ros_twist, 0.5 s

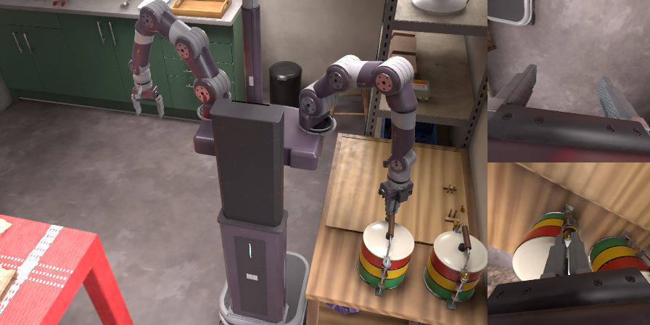R -105 -475 207, -1 -1 -100, 58 -81 0, 10. L 172 528 267, 0 0 -100, 0 100 0, 94. Base. Camera -1248 -347 1396, 71 24 -67, 27 -96 -5

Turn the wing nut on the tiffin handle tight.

right_twist: {linear: {x: 0.000, y: -0.001, z: -0.012}, angular: {x: 0.02, y: 0.02, z: 1.98}}
right_gripper: {position: 0.010}
left_twist: {linear: {x: 0.000, y: 0.000, z: 0.000}, angular: {x: 0.00, y: 0.00, z: 0.00}}
left_gripper: {position: 0.094}
cmd_vel: {linear: {x: 0.000, y: 0.000}, angular: {z: 0.000}}
